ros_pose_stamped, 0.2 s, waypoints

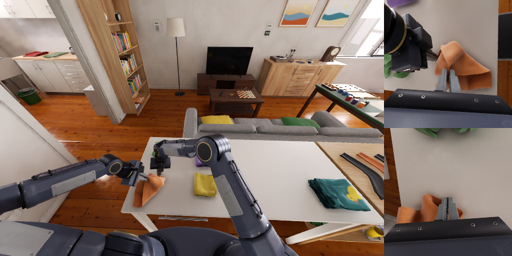R 449 227 875, -7 22 -97, 26 -94 -23, 2. L 375 272 951, 24 -31 -92, -96 9 -28, 6. Base. Camera 57 7 1595, 75 4 -66, 5 -100 0
right_pose: {position: {x: 0.4494, y: 0.2270, z: 0.8753}, orientation: {x: -0.984, y: -0.133, z: 0.018, w: 0.116}}
right_gripper: {position: 0.0023}
left_pose: {position: {x: 0.3749, y: 0.2723, z: 0.9511}, orientation: {x: 0.646, y: -0.737, z: 0.199, w: 0.010}}
left_gripper: {position: 0.0058}
base: {forward: 0.0000, left: 0.0000, turn_left: 0.000}

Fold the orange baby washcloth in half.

right_pose: {position: {x: 0.4495, y: 0.2254, z: 0.8789}, orientation: {x: -0.987, y: -0.106, z: 0.020, w: 0.116}}
right_gripper: {position: 0.0000}
left_pose: {position: {x: 0.3760, y: 0.2733, z: 0.9542}, orientation: {x: 0.649, y: -0.736, z: 0.195, w: 0.012}}
left_gripper: {position: 0.0072}
